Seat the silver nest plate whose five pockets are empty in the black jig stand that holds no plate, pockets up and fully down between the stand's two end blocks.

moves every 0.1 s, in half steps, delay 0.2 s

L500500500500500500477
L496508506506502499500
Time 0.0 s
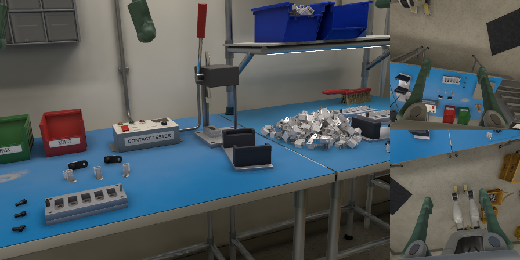C516 R592490393500600500594500534124e664397402 L471499336500600500406500466124e493400268

L491520519516504497500
L484536533529506496500
L475552548541508493500e473576438
L471562559548510494500e478578440
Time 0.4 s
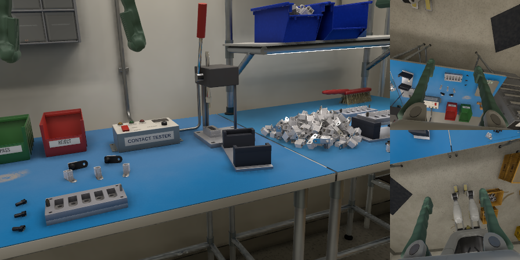C516 R592490393500600500594500534124e664397402 L469503340502599512405506469101e489408261

L471564563549514498500e479584446
L471566569547518503500
L467568574543520509500
L466570576535524515500
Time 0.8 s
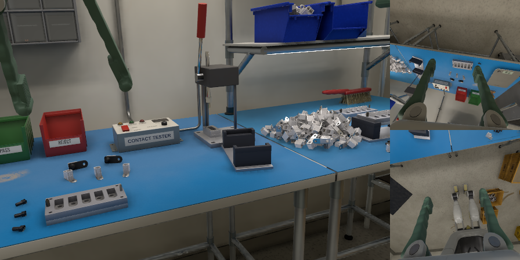C516 R592490393500600500594500534124e664397402 L463517353508589545403517484101e484426251

L465570574526528524500
L468566571512532532500e463584540
L470558566499534538500e463602549
L474550560490534537500
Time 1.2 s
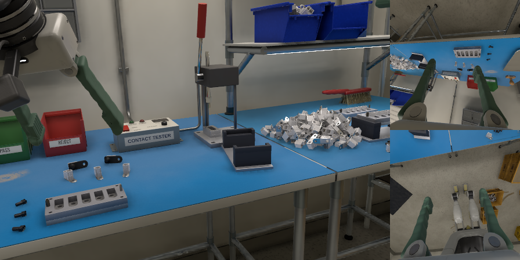C516 R592490393500600500594500534124e664397402 L455532370507580559400503508101e476444257

L480542548485532535500
L482538538480528533500
L483534536477528532500
L486534537473530529500
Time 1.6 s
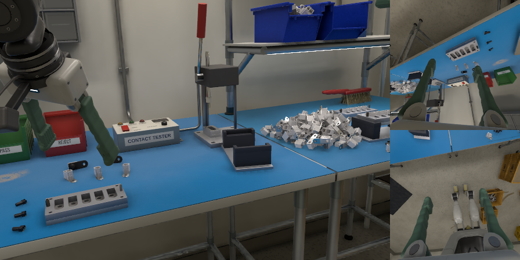C516 R592490393500600500594500534124e664397402 L450542381499586550408480533101e471469271

L488528533472528525500
L490524526473524523500
L490522522477522521500e501504578
L492520521478522519500e499480568
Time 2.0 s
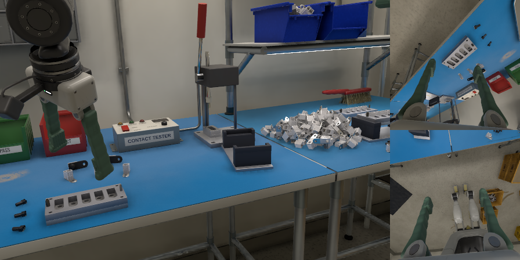C516 R592490393500600500594500534124e664397402 L448548388491593534422472556101e471483293

L491518519477520517500e501470567
L490518517478518514500e504470564
L493522518477518512500e508470568
L493524518473520514500e514468581
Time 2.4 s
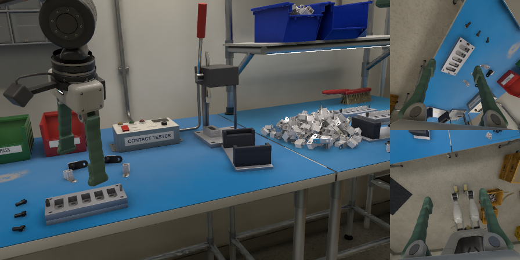C516 R592490393500600500594500534124e664397402 L446553393484597520436474572101e471477308

L491524519470522515500e522468589
L491528519467524514500e532474604
L492532521463526516500e547480617
L491528519467522514500e552490604
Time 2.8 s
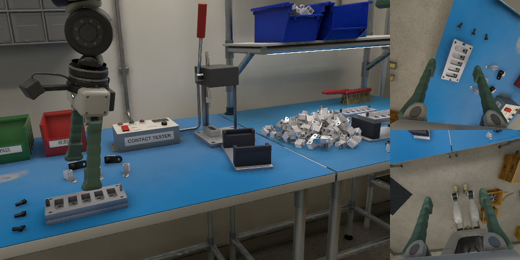C516 R592490393500600500594500534124e664397402 L444558397476597502451486586101e476471327

L495520513476514510500e545500577
L498512505487506506500
hold
L499502498
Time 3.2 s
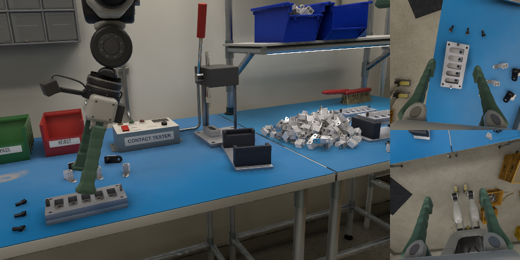C516 R592490393500600500594500534124e664397402 L443563400469594488462500593101e485470345

hold
hold
hold
L500508500
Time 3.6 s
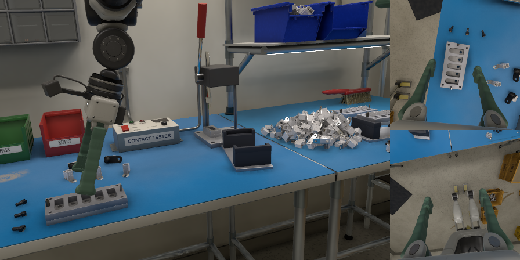C516 R592490393500600500594500534124e664397402 L443563400468594488462500593101e485470345

L497518499
L497530499e506504513
L498540501e508504514
L498540501e507508512
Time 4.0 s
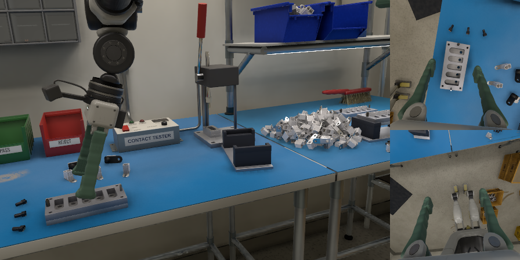C516 R592490393500600500594500534124e664397402 L442567400468594487462500593101e486471346

L498538501500500500460
L498526501500500500460
L500516500500502500460
L499508498500502500460
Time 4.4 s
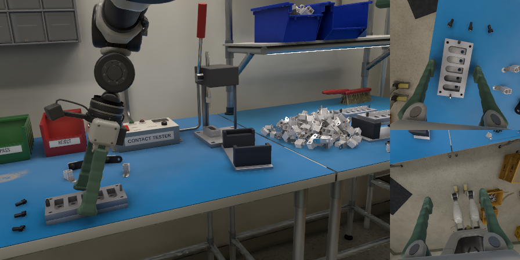C516 R592490393500600500594500534124e664397402 L442575400468594487462500593097e488474348

L499502498500500500460
L500500500500500500460
L500500500500500500490
L500500500500500500490
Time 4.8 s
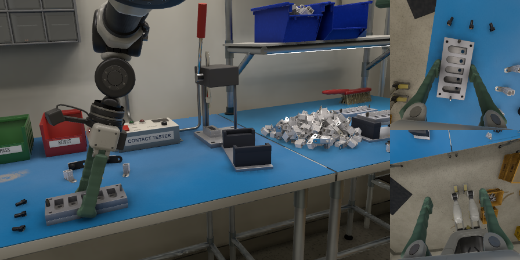C516 R592490393500600500594500534124e664397402 L442576400468594487463500593073e488474348

L500500500500500500490
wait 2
L500490500
L503480503
L516462511
L530450518500502500500
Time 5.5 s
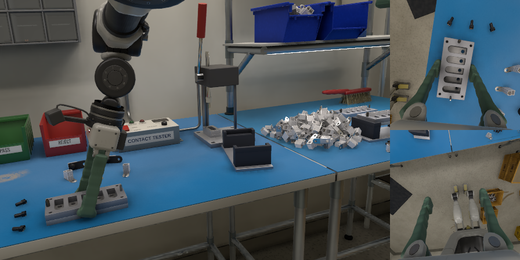C516 R592490393500600500594500534124e664397402 L442575400468594487463500593072e488473348

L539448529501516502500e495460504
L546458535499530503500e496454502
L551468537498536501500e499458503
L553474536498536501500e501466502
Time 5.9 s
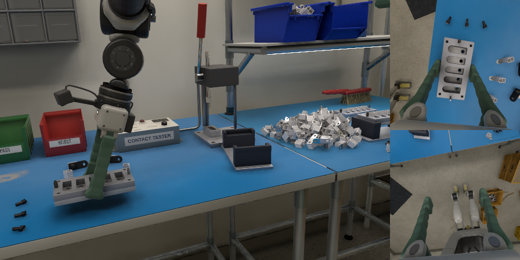C516 R592490393500600500594500534124e664397402 L448565405466594490471500596072e487465348

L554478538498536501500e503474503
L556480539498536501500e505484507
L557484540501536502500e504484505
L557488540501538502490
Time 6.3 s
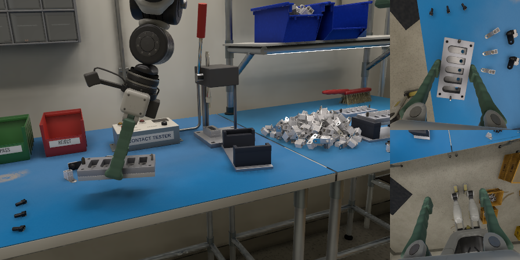C516 R592490393500600500594500534124e664397402 L460561413464593499499501600072e488460349

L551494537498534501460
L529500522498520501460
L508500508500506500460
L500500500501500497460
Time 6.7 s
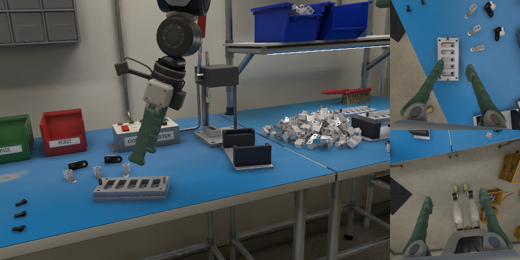C516 R592490393500600500594500534124e664397402 L472558421463593508524502597049e489457351

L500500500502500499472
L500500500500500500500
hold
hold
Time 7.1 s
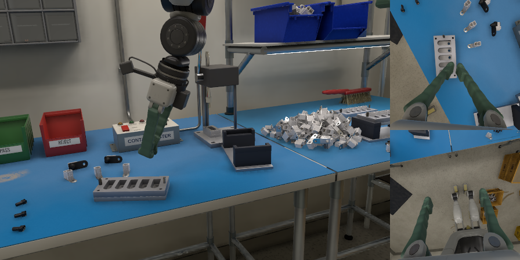C516 R592490393500600500594500534124e664397402 L472558422463593509526501597000e489458350

L491500495500496500540
L482500488501492497540
L474504481501486497540
L467508475501482497540
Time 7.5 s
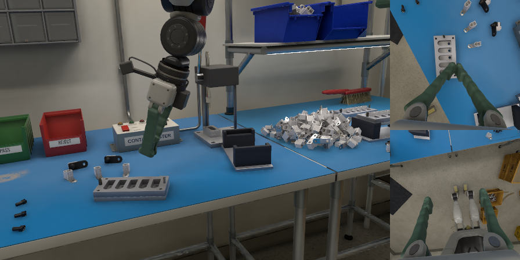C516 R592490393500600500594500534124e664397402 L471558421464593508524501597000e488458350

L468516477501482497540
L472520482501482497540
L484520488499486498540
L493514494499492498540
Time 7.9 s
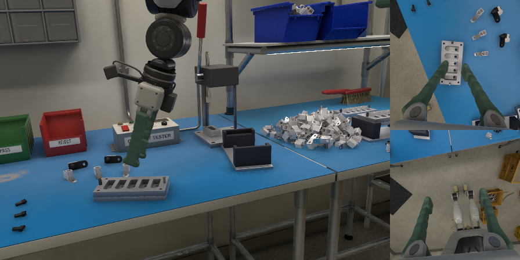C516 R592490393500600500594500534124e664397402 L464561416465594504511500599050e487460348

L499508498500498500529
L500502500500500500500
hold
hold
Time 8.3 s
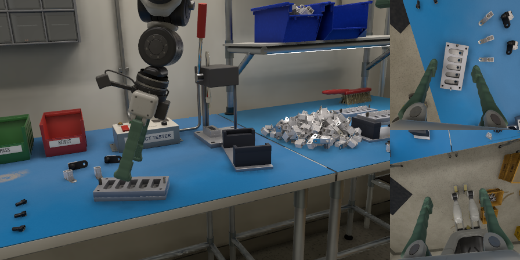C516 R592490393500600500594500534124e664397402 L462563415466594502506500600100e487461348

L501510502
L501520502
L500530500
L500536500
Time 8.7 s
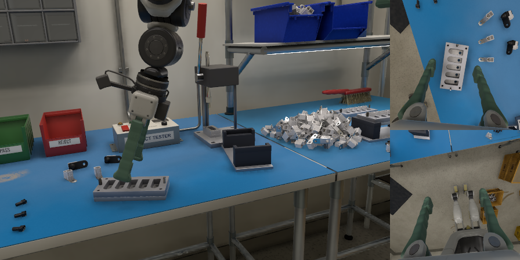C516 R592490393500600500594500534124e664397402 L462565415466594502506500600100e488463349

L499540498
L500536500500500500460
L500526500500500500460
L500516500502500499460
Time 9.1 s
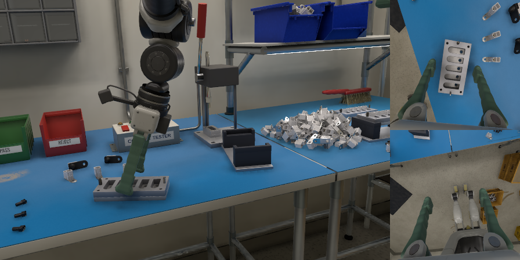C516 R592490393500600500594500534124e664397402 L462572415466594502506500600100e489467350

L500508500500500500460
L499502498500500500460
L501500502501500502490
L500500500500500500490
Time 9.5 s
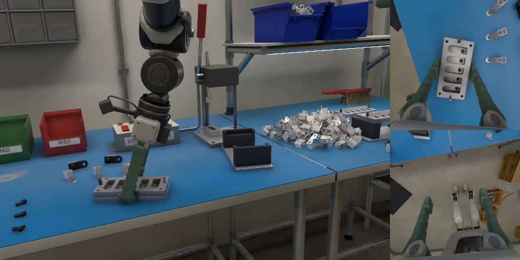C516 R592490393500600500594500534124e664397402 L462576415466594501505500600073e489469350

L501500502500500500490
hold
hold
hold
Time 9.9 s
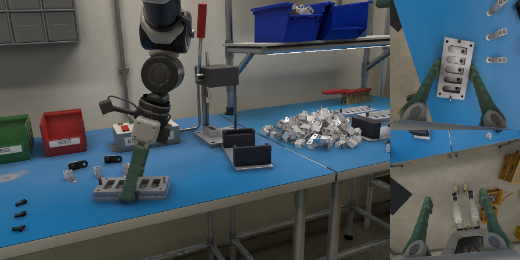C516 R592490393500600500594500534124e664397402 L462576415466594502505500600072e489469350

L501492502
L503480503
L510460509500504500500
L522448516500510500500e499466503
L535444524501520502500e499464503
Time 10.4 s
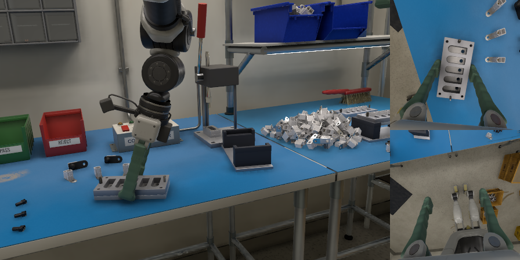C516 R591490393500600500594500534124e664397402 L463573416466594502506500600072e489467350

L543454529499530503500e501470502
L548464536499534503500e505476507
L553472536499534503500e508478509
L554476538501536502500e509478511
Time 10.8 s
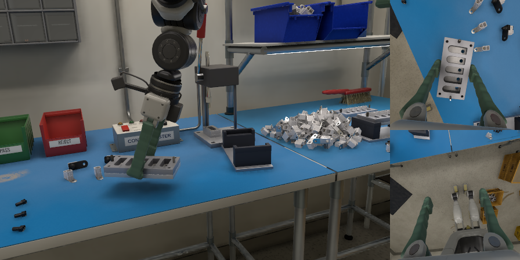C516 R592490393500600500594500534124e664397402 L471563421465593508524501597072e489460351

L554480539501536502500
L555484537499534503500
L556484539499534503500
L556486539500534500500
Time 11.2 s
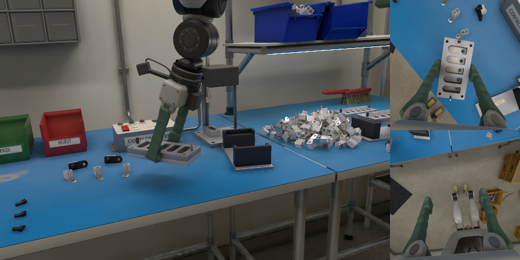C516 R592490393500600500594500534124e664397402 L483559430467593517549502587072e492457354

L556488539500534500500
L556488539501536502500
L556490539502536504500
L556492539501534502500
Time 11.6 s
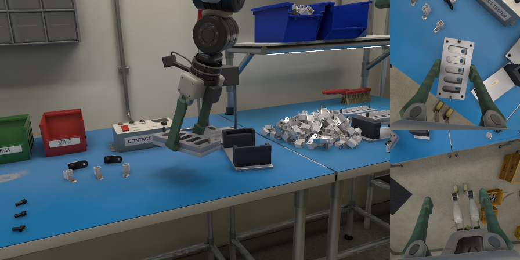C516 R592490393500600500594500534124e664397402 L495557438471593524570503571072e495455357

L558494538499534503500e522490521
L556494539499534503500e526490524
L558494538499534503500e525494522
L556494539501534502500e525494522
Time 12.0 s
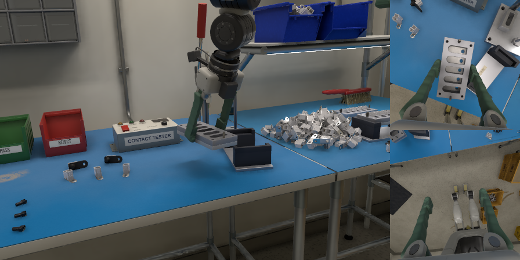C516 R592490393500600500594500534124e664397402 L508556447477592531587505550072e500454362

L557496536501536502500
L557496536501536502500
L555500537501532502500
L547502532501524502500
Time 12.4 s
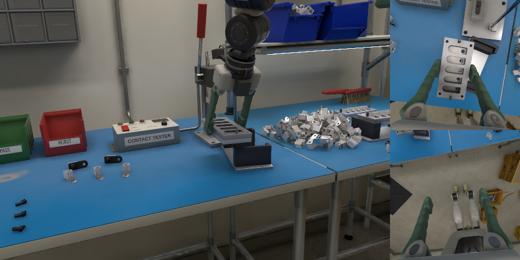C516 R592490393500600500594500534124e664397402 L520555456484592536597507525072e506453367

L540502526500514500500
L527502517500506500500
L516502511
L508500503
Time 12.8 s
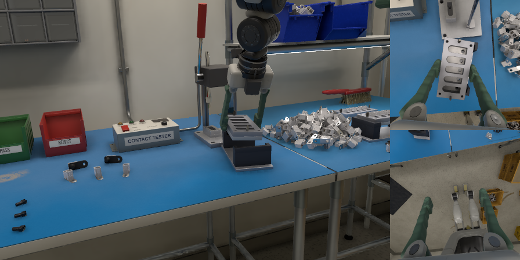C516 R592490393500600500594500534124e664397402 L530557462490592538599507509072e511455371

hold
hold
hold
hold
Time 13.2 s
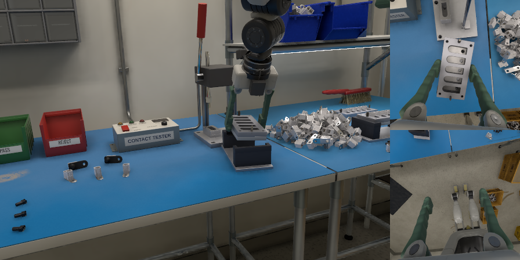C516 R592490393500600500594500534124e664397402 L531557463490592538599508509072e512455372

hold
L499502498
L498506496
L499508498
L500506500
L502506499
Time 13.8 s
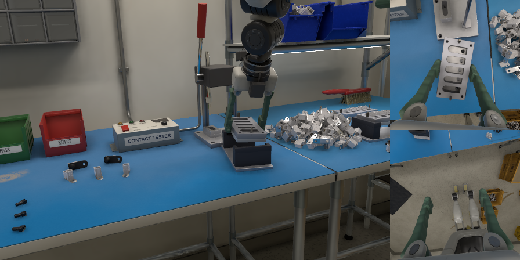C516 R592490393500600500594500534124e664397402 L531559463489592538599508509072e512456372

L501504497
L501502493
L500498491498500501500
L499498494496500500500
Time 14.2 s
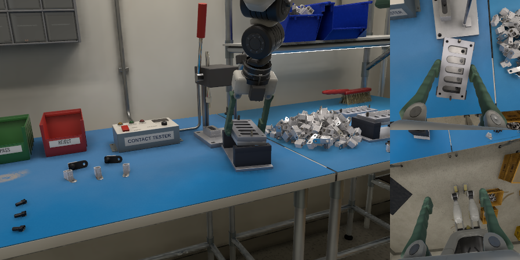C516 R592490393500600500594500534124e664397402 L531560462489592538599508509072e512457372

L500500496
L503502497494500501500
L504502498493502499500
L506500499
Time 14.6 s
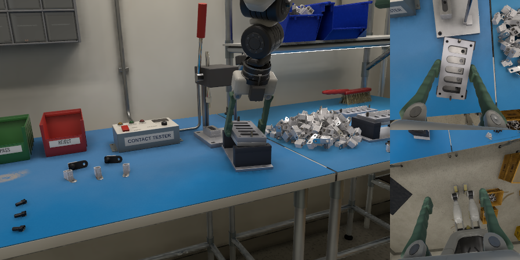C516 R592490393500600500594500534124e664397402 L531561462489593535599508509072e514457373

L506498499
L505498498501500497500
L505500498499500494500
L504502498500500491500
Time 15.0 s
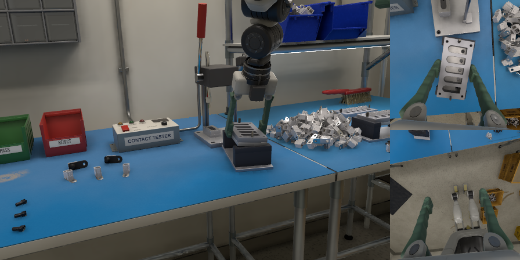C516 R592490393500600500594500534124e664397402 L532561462491594534599507509072e514458373

L502504499501500493500
L502506499502500495500
L502508499500500496500
L502508499
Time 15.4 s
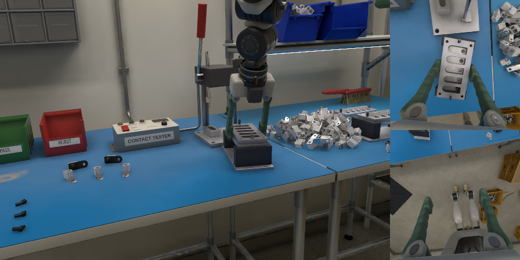C516 R592490393500600500594500534124e664397402 L532563462495594534600502509072e512460372

L502508499
L502506499
hold
hold
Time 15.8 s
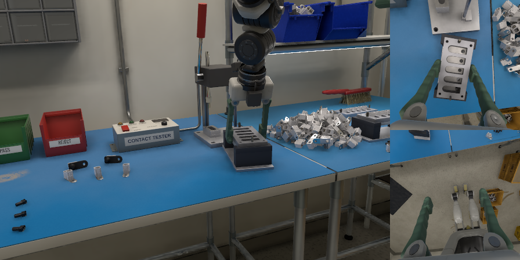C516 R592490393500600500594500534124e664397402 L532565462497594534600500509072e512461372

L500498500
hold
hold
hold
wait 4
